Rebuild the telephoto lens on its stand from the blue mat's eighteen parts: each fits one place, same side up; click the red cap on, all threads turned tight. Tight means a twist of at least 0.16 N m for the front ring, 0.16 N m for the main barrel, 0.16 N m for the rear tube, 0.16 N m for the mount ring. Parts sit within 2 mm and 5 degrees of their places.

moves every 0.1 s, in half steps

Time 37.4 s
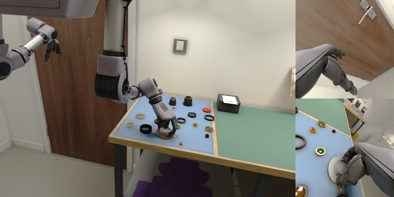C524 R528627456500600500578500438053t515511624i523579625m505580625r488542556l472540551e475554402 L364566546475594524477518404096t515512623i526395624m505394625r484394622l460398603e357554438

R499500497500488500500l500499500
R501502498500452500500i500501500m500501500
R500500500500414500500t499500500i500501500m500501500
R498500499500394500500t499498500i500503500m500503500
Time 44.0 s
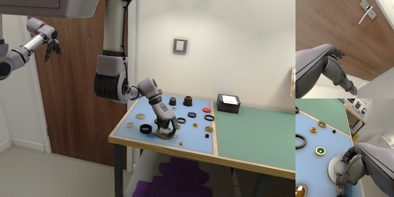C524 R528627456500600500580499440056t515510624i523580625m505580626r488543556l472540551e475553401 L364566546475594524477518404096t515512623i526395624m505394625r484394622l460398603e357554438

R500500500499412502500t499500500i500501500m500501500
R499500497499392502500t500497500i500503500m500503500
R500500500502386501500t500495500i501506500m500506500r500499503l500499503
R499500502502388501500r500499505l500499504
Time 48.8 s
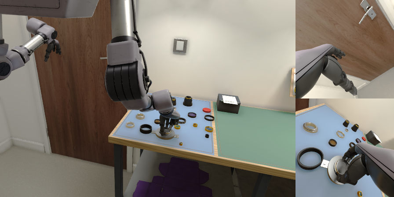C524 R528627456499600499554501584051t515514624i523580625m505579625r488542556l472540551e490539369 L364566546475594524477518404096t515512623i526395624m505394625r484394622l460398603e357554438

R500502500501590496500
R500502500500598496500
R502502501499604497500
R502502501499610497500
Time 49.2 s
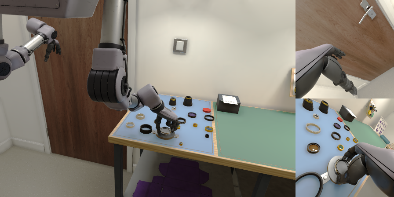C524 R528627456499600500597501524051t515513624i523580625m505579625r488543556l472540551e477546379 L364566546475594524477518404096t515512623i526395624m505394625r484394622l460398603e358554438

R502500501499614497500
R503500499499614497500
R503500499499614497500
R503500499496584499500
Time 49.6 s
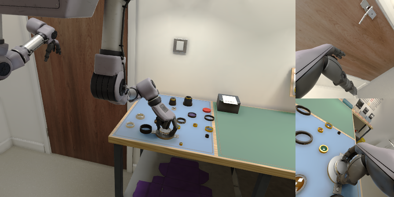C524 R528627456500600501584501445051t515513624i523579625m505579625r488543556l472540551e474553397 L364566546475594524477518404096t515512623i526395624m505394625r484394622l460398603e358554438

R503500499496536499500
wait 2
Rt504535492i499482497m500485497
Rt501517498i499492499m500493499
Rt500499500i500500501m500499500
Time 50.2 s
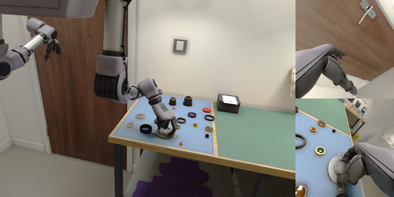C524 R528627456500600500578500438052t514512624i523579625m505579625r488543556l472540551e475554401 L364566546475594524477518404096t515512623i526395624m505394625r484394622l460398603e357554438

R503500499500498500500i500501500m500500499
Rm500501500
R500500500500498500500t500501500i500501500m500501500
R500500500500490500500t500501500i500502500m500502500
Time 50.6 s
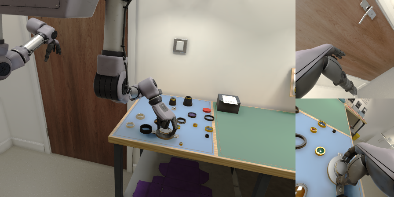C524 R528627456500600500579500439056t514509624i524581626m505580625r488543556l472540551e475554401 L364566546475594524477518404096t515512623i526395624m505394625r484394622l460398603e357554438

R500500500500454500500t500496500i500505500m500505500r500500501l500500501
R500500500500414500500t501494500i501506500m500508500r500499505l500499504
R499500497500394500500t501496500m500505500l500499504
R500500500500390500500t501500500m500502500r500499505l500499505
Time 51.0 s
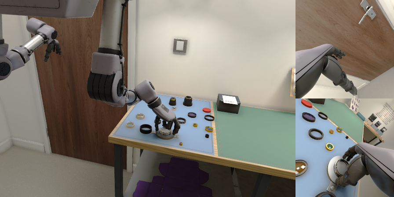C524 R528627456500600499599500488067t515505624i524587626m505587625r488542560l473539554e473550389 L364566546475594523477518404096t515512623i526395624m505394625r484394622l460398603e357554438

R499500502502386501500t500502500m500499500r500499505l500499504
R497500501502390501500t500502500i500500499r500499505l500499504
R498500499502398501500i500499500
R497500501503406503500t500501500r500499502
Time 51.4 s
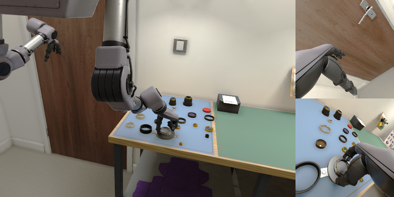C524 R528627456501600498576501565065t515506624i524588625m505586625r489541565l473538559e482543373 L364566546475594523477518404096t515512623i526395624m505394625r484394622l460398603e357554438

R498500499501412503500i500498500
R498500499502418501500
R498500499502420501500
R500500500499416502500
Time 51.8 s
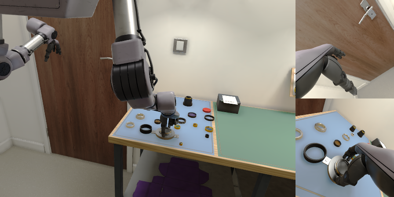C524 R528627456501600500522500597064t515507624i524586625m505586625r489540566l473538559e496538368 L364566546475594524477518404096t515512623i526395624m505394625r484394622l460398603e357554438

R500500500499414502500
R498500499499412504500m500501501
R496500499499406504500
R498500499499396504500
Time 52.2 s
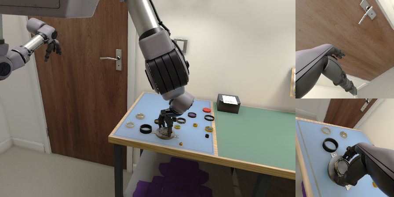C524 R528627456502600500456501590064t515507624i524586625m505586625r489540566l473538559e517533373 L364566546475594524477518404096t515512623i526395624m505394625r484394622l460398603e358554438

R498500499499390504500
R498500499499388504500
R499500497497388503500
R501500498497396501500
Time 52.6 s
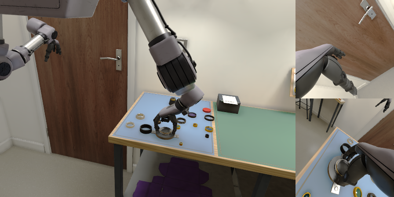C524 R528627455501600501404500528064t515507624i524586625m505587626r489540566l473538559e522538389 L364566546475594524477518404096t515512623i526395624m505394625r484394622l460398603e358554438

R500500500497434501500
hold
Rm500500499
hold
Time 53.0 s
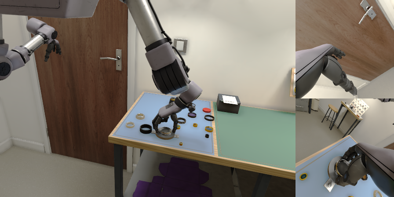C524 R528627455500600500400500499064t515507624i524586625m505587626r489540566l473538559e520542396 L364566546475594524477518404096t515512623i526395624m505394625r484394622l460398603e358554438

Rt500502500i500498500m500498500
Rt500505500i499495500m500495500
Ri499495500
R500500500500502500500t500505500i500495500m500495500
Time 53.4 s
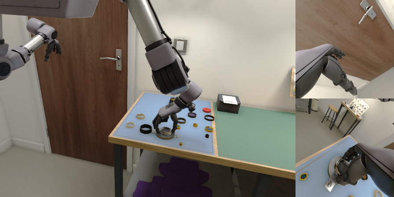C524 R528627455500600500400500499056t515510624i524581625m505582625r489540566l473538560e520542396 L364566546475594524477518404096t515512623i526395624m505394625r484394622l460398603e357554438

Rt500499500i500495500m500495500
R500500500500502500500i500495500m500495500
Rt500507500i500497500m500498500
R502500501500502500500t501522497i499493499m500493498r500500498l500500498
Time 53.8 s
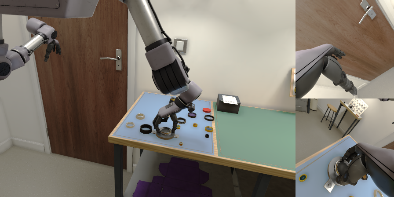C524 R527627455500600500400500501054t515511625i523579625m505580626r489540566l473538559e520542396 L364566546475594524477518404096t515512623i526395624m505394625r484394622l460398603e357554438

Rt502534493i499487498m500487496r500500497
R500500500500502500500t502535491i499484497m500484495r500500497l500500497
R499500502500508500500t502536491i498481496m500481495r500500497
R499500502500542500500t502535491r500500497l500500498
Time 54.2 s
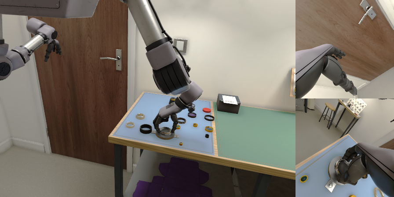C524 R528627455500600499400500508051t515513624i523578625m505580625r489540562l473538556e520542395 L364566546475594524477518404096t515512623i526395624m505394625r484394622l460398603e357554438

R499500502501580498500r500500497l500500498
R499500502501600498500r500500497l500500498
R501500503502608501500
R503500503503610499500r500501497l500501498
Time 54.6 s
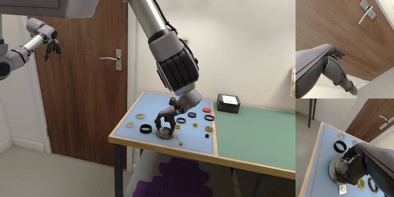C524 R527627456500600499434501575051t515514624i523579625m505580625r489540559l473538554e522534380 L364566546475594524477518404096t515512623i526395624m505394625r484394622l460398603e357554438

R503502503501604498500
R504502501501598498500
R504502501501590496500t503535491r500501499l500501498
R504502500501584496500
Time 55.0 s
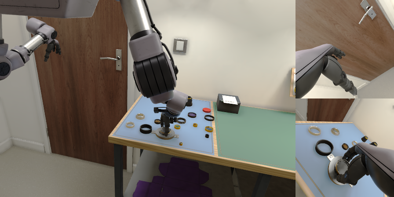C524 R527627456499600499500501600051t515513624i523579625m505580625r488541556l472539552e507535369 L364566546475594524477518404096t515512623i526395624m505394625r484394622l460398603e357554438

R504502500501584496500
R504502500501582496500r500502499l500501499
R503502499500582496500
R503504499500584496500
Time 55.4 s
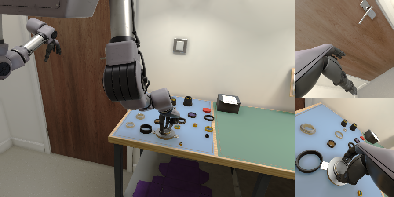C524 R528626456499600500558501581046t516515624i523575625m505576624r488543555l472540551e489540369 L364566546475594524477518404096t515512623i526395624m505394625r484394622l460398603e357554438

R501510496499590497500t502532492i499486498m500486496
R501510496499600497500
R501510496498606499500t503534491i499485497
R501510496498608499500
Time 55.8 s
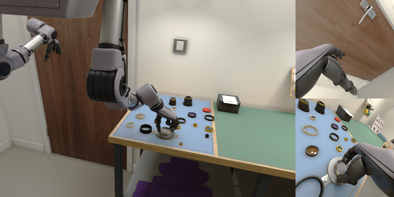C524 R528626457500600501598500519046t515514624i523575625m505576624r488543555l472540551e476546379 L364566546475594524477518404096t515512623i526395624m505394625r484394622l460398603e358554438

R502510494498606499500
R500510494496594500500
R500510494495580502500
R499510491497568501500t508535491i499487497
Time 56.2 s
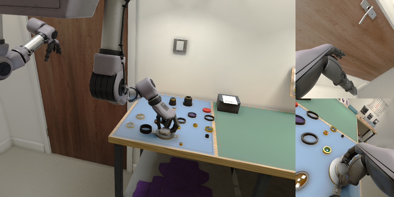C524 R529626458501600502590500456044t512516624i523572624m505578625r488543555l472540551e473552396 L364566547475594524477518404096t515512623i526395624m505394625r484394622l460398603e358554438

R496512488497558501500t511534492i499488498m500484496
R494514483495548502500t508530492i499490498m500483495
R491514479493532502500t501520495i499492498m500487496
R490516481493516502500t501520495m500486496r500499501l500500501
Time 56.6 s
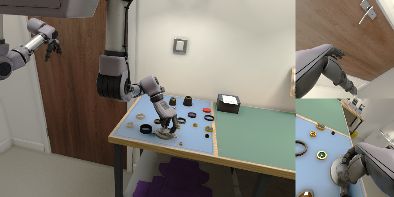C524 R530625458501600503574501432035t515523623i522568624m505578625r488543555l472540551e476554403 L364566547475594524477518404096t515512623i526395624m505394625r484394622l460398603e358554438

hold
Rt502522495i500494499m500485496
R488516480493504502500t502523494i500493499
Rt502522495i500495499m500486496
R486514480493504502500t501508499i501504501m500495498r500499503l500498503
R486512480t500488502i502518502m500508500r500499505l500499504
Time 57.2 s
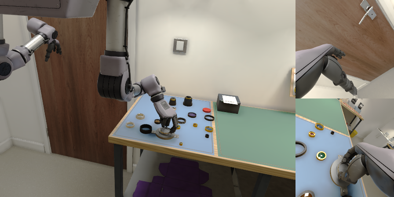C524 R530625458501600502573501431035t516523623i522568624m505578625r488542557l472540552e477554403 L364566547475594524477518404096t515512623i526395624m505394625r484394622l460398603e357554438

R487512482493504502500t499479501i502523501m500514500r500499505l501498506
R492512488496504500500t497477500i502520500m500517500r500499506l500499506
Rt498483499i501509500m500509500r500499505l500499504
R502500501498502499500t500494500m500502500
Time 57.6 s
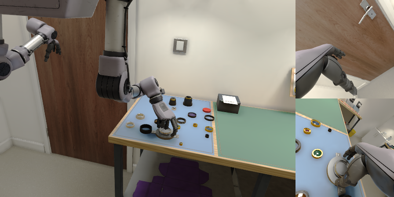C524 R528627456500600500571500430078t515500624i525593625m505593625r489540564l473538559e476554403 L364566546475594524477518404096t515512623i526395624m505394625r484394622l460398603e357554438

R500498500t500501500
R500494500i500499500
R500486500
R506480507500496500500
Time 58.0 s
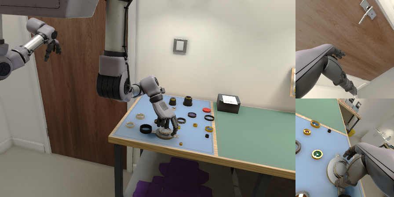C524 R528625456500600500571500429077t515501624i525592626m505593625r489540566l473538560e476554403 L364566546475594524477518404096t515512623i526395624m505394625r484394622l460398603e357554438

R519476524500486500500
R536478546500476500500
R552488565500466500500
R564494578500460500500
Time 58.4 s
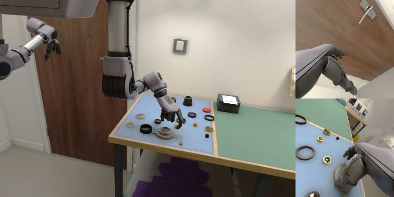C524 R536621465500600500582500442076t515501624i525592626m505593625r489540566l473538560e481555407 L364566546475594524477518404096t515512623i526395624m505394625r484394622l460398603e357554438

R573496590500456500500
R574498593500454500500
R574498593500454500500
R576498593502452501500
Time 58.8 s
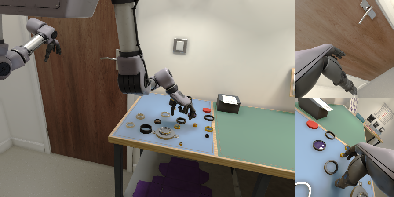C524 R552621485500600499596500474076t515501624i525592626m505593625r489540566l473538560e493555420 L364566546475594524477518404096t515512623i526395624m505394625r484394622l460398603e357554438

R573498590503454499500
R567500582503458499500
R552502565501468498500
R538506547501478498500
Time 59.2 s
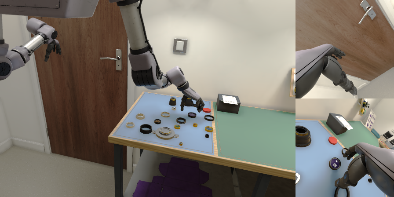C524 R567621502500600499600500504076t515501624i525592626m505593625r489540566l473538560e502551433 L364566546475594524477518404096t515512623i526395624m505394625r484394622l460398603e357554438

R522512528502486501500
R510514512
R503510503
R500506500
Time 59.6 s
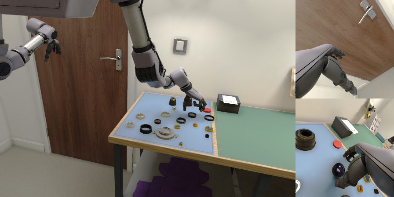C524 R570623506500600500599500510076t515501624i525592626m505593625r489540566l473538560e505550437 L364566546475594524477518404096t515512623i526395624m505394625r484394622l460398603e357554438

hold
hold
hold
R502508501t500504500i500498500m500497500
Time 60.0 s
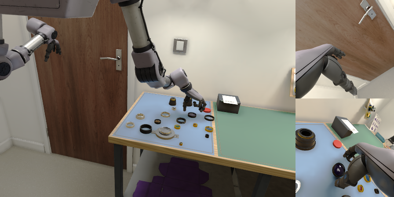C524 R570623506500600500599500510076t515501624i525592626m505593625r489540566l473538560e505550437 L364566546475594524477518404096t515512623i526395624m505394625r484394622l460398603e357554438

R501516503t500506500i500496500m500495500
R501522503t500506500m500495500
R500522500t500506500i500496500m500495500
R501520498t500506500i500496500m500495500
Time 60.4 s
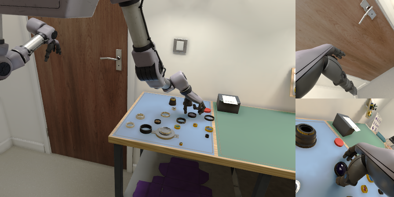C524 R570628506500600500599500510063t515508624i524587626m505586625r489540566l473538560e505549440 L364566546475594524477518404096t515512623i526395624m505394625r484394622l460398603e357554438

R500516500t500505500i500496500m500495500
R499510502t500505500i500496500m500495500
Rt500504500i500496500m500495500
R501502498t500504500i500496500m500495500
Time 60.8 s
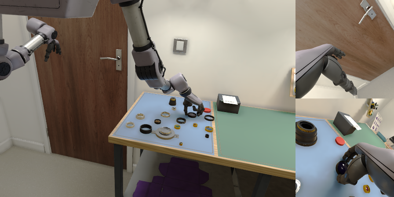C524 R570630507500600500599500510052t515514624i524582626m505580625r489540566l473538560e505549441 L364566546475594524477518404096t515512623i526395624m505394625r484394622l460398603e357554438

Rt500504500i500495500m500495500
Rt500504500i500495500m500495500
R500500500i500495500m500495500
Rt500499500i499494500m500500499
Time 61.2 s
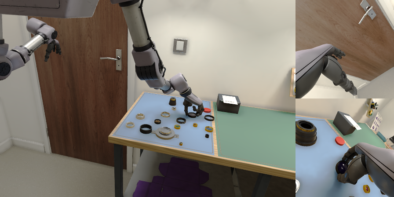C524 R570630506500600500599500510045t515516624i523576626m505576626r489540566l473538560e505549441 L364566546475594524477518404096t515512623i526395624m505394625r484394622l460398603e357554438

Ri499494500
Ri500499500m500499500
Rt501507500i500499500m500496500l500500499
Rt501512499i500497499m500494499r500500497l500500497
R500492500t501512499i500496499
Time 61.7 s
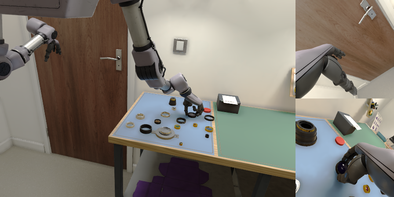C524 R570630506500600500599500510043t515516624i523574626m505575625r489540565l473538558e505549441 L364566546475594524477518404096t515512623i526395624m505394625r484394622l460398603e357554438

R499484497500498500500t501512499i500494499m500494499r500500497l500500498
R490476488500484500500r500500497l500500498
R477472472500468500500t500511498l500500498
R459478450498454499500r500500497l500500498
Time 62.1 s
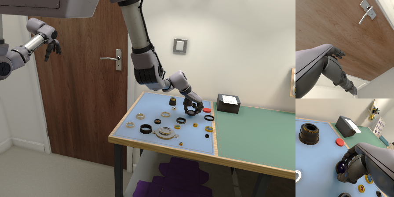C524 R567625503500600500597500522042t515517625i523574626m505575626r489540561l473538555e504551431 L364566546475594524477518404096t515512623i526395624m505394625r484394622l460398603e357554438

R446484434498442499500
R436488422500432500500r500501497l500501498
R429488413502424501500
R426488409502422501500
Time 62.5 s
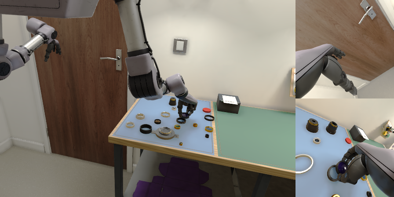C524 R554622487501600499575500566042t514517624i523574626m505575626r488541558l473539553e501551400 L364566546475594523477518404096t515512623i526395624m505394625r484394622l460398603e357554438

R426488409499420502500t501511499r500501498l500501498
R427490412499422502500
R428488414499422502500
R437492424501434503500
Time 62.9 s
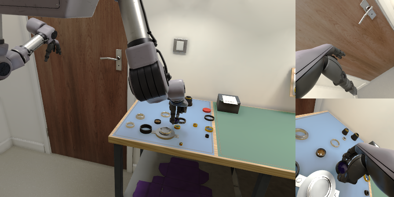C524 R537619468502600499525500597042t514517624i523574626m505575626r488542556l472540551e505539375 L364566546475594523477518404096t515512623i526395624m505394625r484394622l460398603e357554438

R449496438501446503500
R462502453499458502500
R474508467499470502500
R487514482499484502500
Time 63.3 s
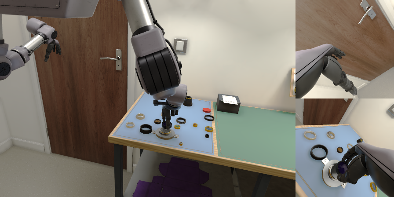C524 R528619457502600500492500600042t514517624i523574626m505575626r488542556l472540551e509531366 L364566546475594524477518404096t515512623i526395624m505394625r484394622l460398603e357554438

R497516492
R500510500
R500504500
hold
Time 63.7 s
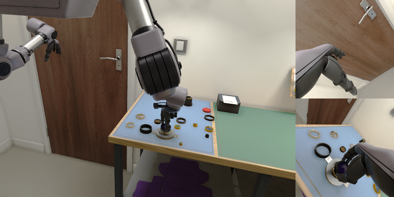C524 R527621456502600500490500600042t514517624i523574626m505575626r488542556l472540551e509532366 L364566546475594524477518404096t515512623i526395624m505394625r484394622l460398603e357554438

hold
Rt502511498r500501500l500501500
hold
hold
